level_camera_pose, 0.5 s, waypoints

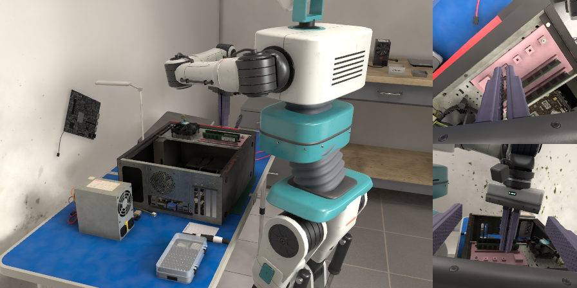R 121 385 1605, -49 0 -87, -87 0 49, 128. L 33 519 1496, 0 100 0, 65 0 -76, 6. Base. Camera 739, 0 38 93, 100 -1 0
R530596651451500413413500549128 L508630624500600500565500424006 B500500500

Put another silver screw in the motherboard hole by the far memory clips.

L484623608502600503581501441005
